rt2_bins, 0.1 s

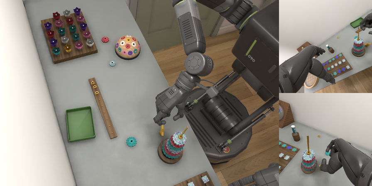R 573 1 179, 10 37 -93, 98 -20 2, 15, tips 18 25 107, 18 67 108, 6 44 70, -10 41 62, -22 40 57. L 533 276 294, -2 -8 -100, -98 20 0, 96, tips 15 12 123, 21 -106 124, 4 -106 125, -13 -107 122, -28 -104 102. Camera 901 168 978, -34 -34 -88, -82 56 9

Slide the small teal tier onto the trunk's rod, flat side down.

0 139 123 114 128 128 128 179 128 128 128 128 128 128 128 128 128 128 128 129 128 128 129 128 128 128 128 128 128 0 128 128 128 128 128 128 128 128 128 128 128 128 128 128 128
